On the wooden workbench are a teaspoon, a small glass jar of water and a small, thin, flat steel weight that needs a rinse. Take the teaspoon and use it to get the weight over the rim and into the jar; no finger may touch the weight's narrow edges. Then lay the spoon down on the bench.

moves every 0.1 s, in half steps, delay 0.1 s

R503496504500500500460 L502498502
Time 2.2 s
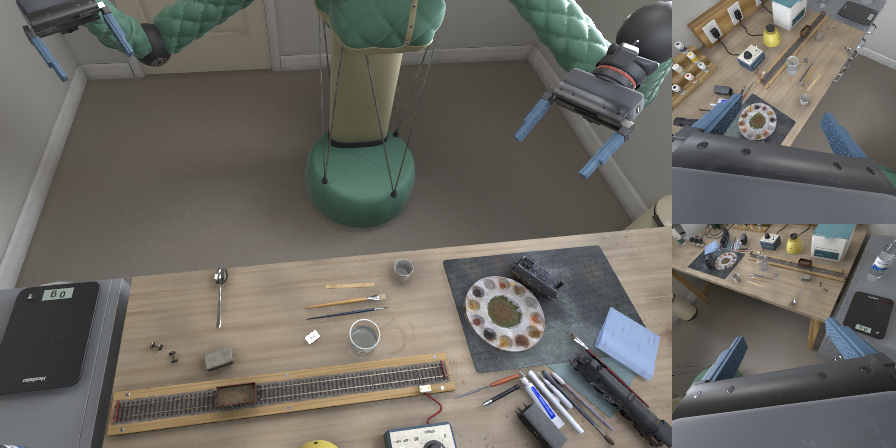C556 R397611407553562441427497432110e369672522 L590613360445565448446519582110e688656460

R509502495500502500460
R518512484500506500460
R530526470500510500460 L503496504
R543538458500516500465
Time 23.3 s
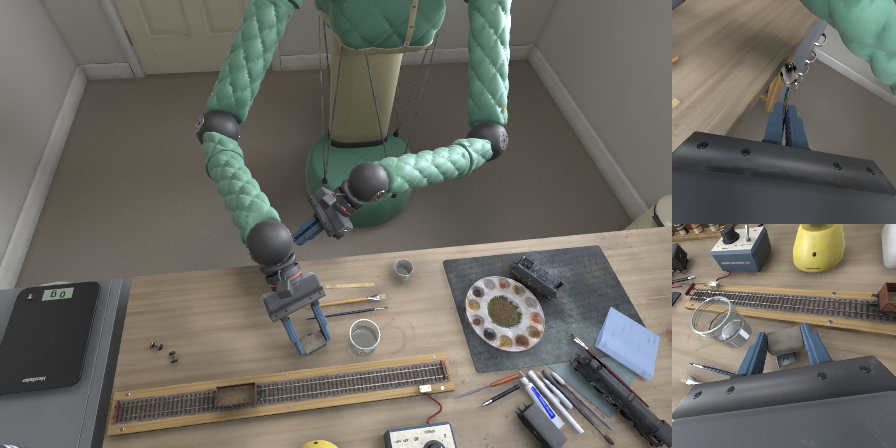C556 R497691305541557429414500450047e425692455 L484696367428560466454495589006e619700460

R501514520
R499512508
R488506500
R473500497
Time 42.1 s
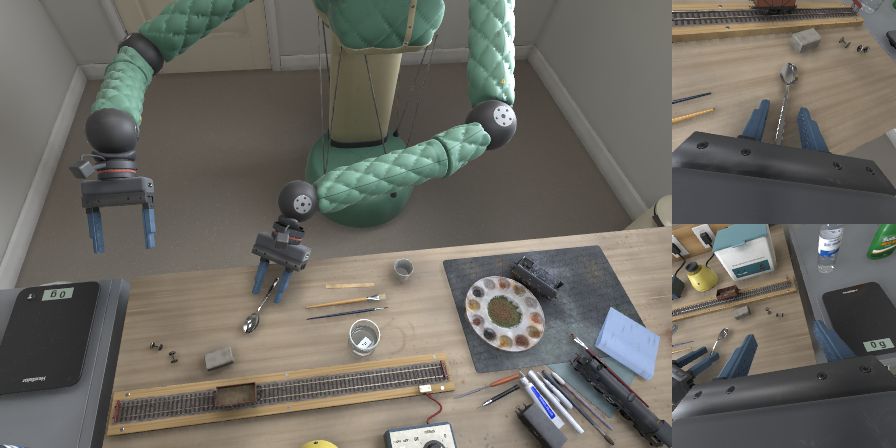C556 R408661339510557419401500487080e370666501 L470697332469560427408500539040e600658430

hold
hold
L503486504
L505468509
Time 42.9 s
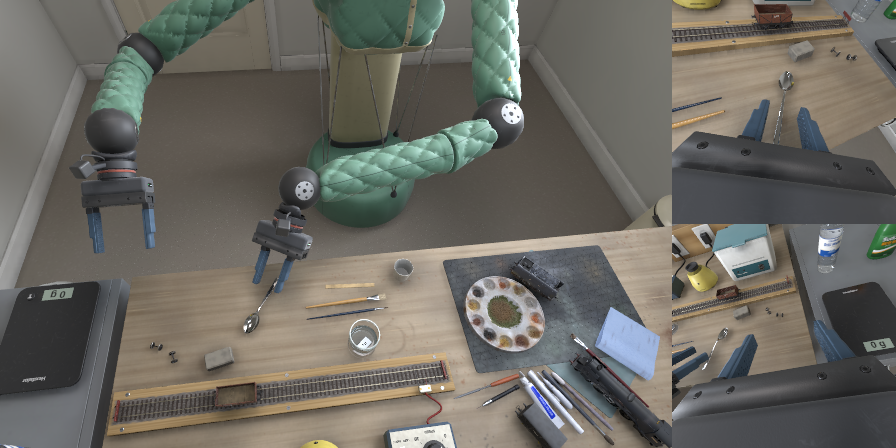C556 R408661339510557419401500487080e370666501 L472685336469560426408500539040e606653428

R500496502 L523410553e531468490
L523418551e527474492
L520434544e517480494
L514452530e507484495
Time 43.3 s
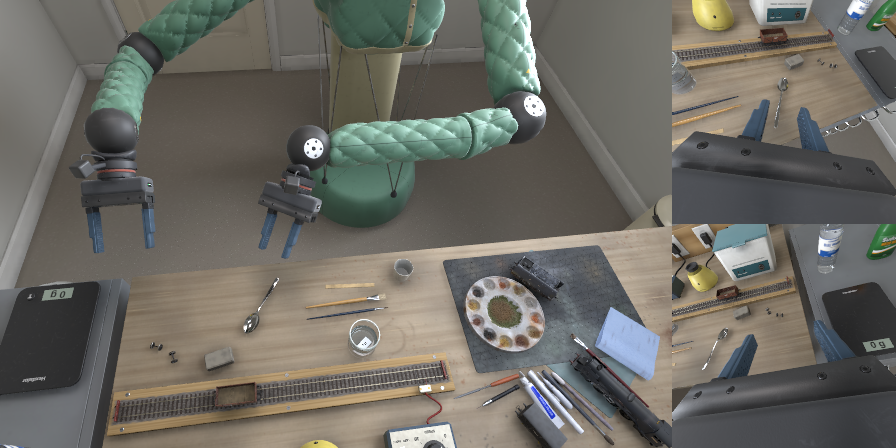C556 R407661339510557419401500487080e370666501 L476669346469560426408500539040e613648426

L509470519
hold
L503494504
hold
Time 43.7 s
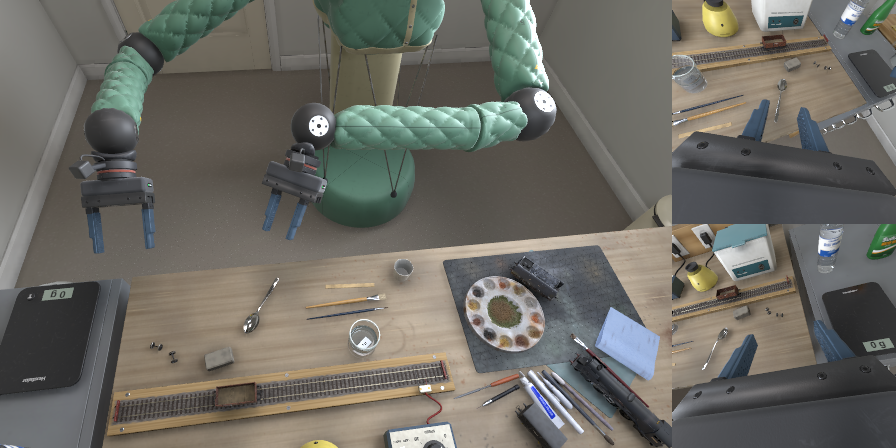C556 R407661339510557419401500487080e370666501 L478662350469560427408500539040e615645425

hold
hold
hold
hold
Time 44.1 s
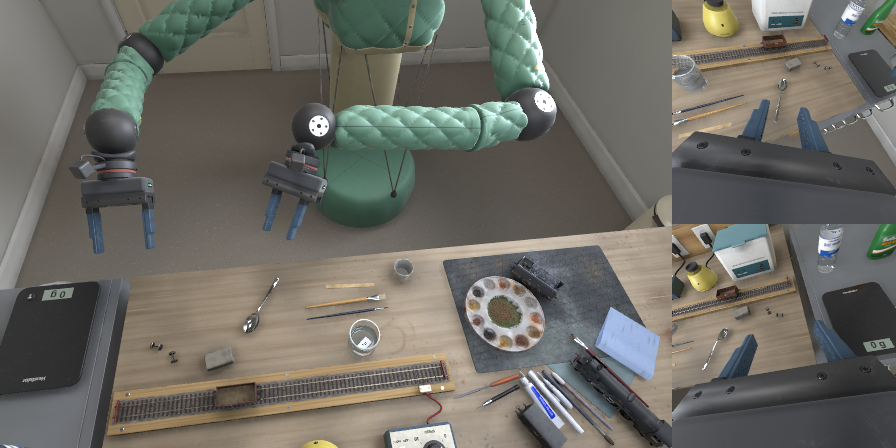C556 R407661339510557419401500487080e370666501 L478662350469560427408500539040e615645426

hold
hold
hold
hold
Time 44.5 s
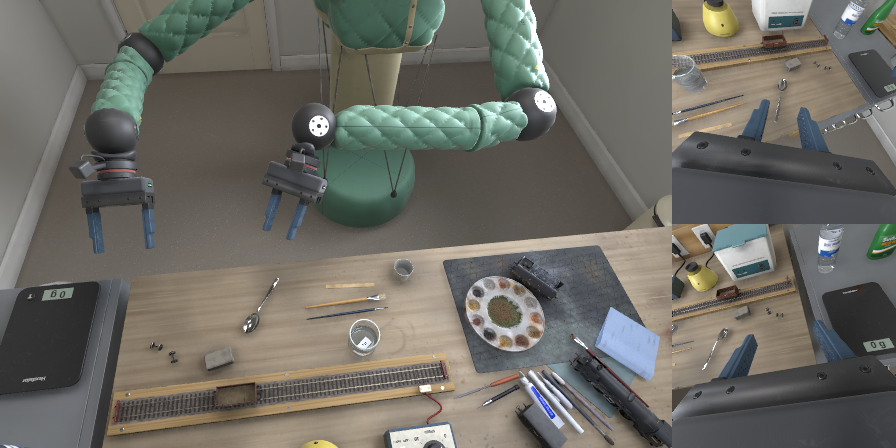C556 R407661339510557419401500487080e370666501 L478662350469560427408500539040e615645426

hold
hold
hold
hold
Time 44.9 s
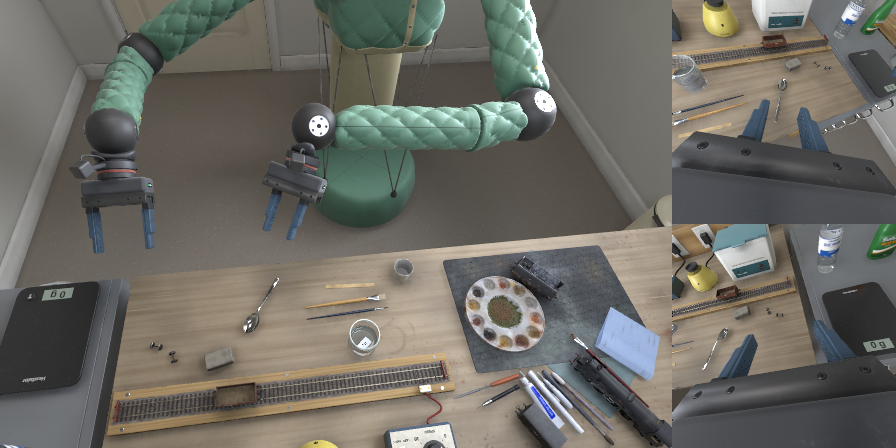C556 R407661339510557419401500487080e370666501 L478662350469560427408500539040e615645426

hold
hold
hold
hold
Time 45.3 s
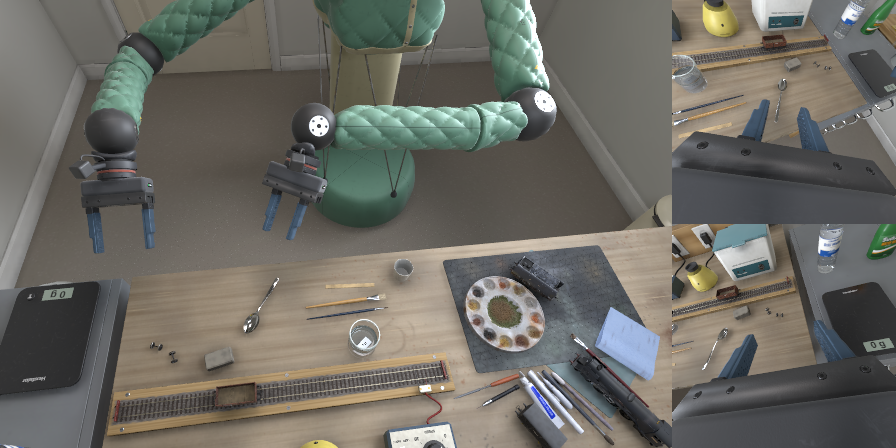C556 R407661339510557419401500487080e370666501 L478662350469560427408500539040e615645426

done
